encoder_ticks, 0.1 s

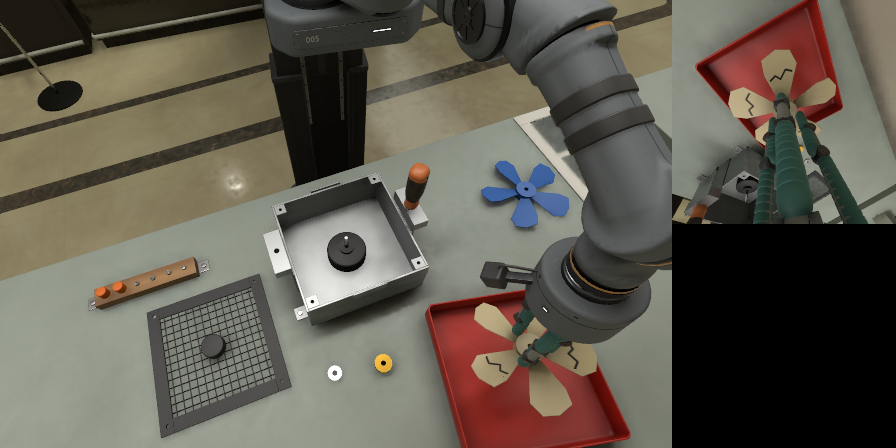R joints -38 26 70 41 -20 73 -115, 724 210 122, 12 3 -99, 95 28 13, 37. Torso joints 871. Base. Camera 807 -63 687, -50 4 -86, 15 99 -4
1621,2341,2842,2510,1821,2881,741,37,871,0,0,2048

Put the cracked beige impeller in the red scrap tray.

1633,2321,2868,2482,1828,2867,750,28,871,0,0,2048
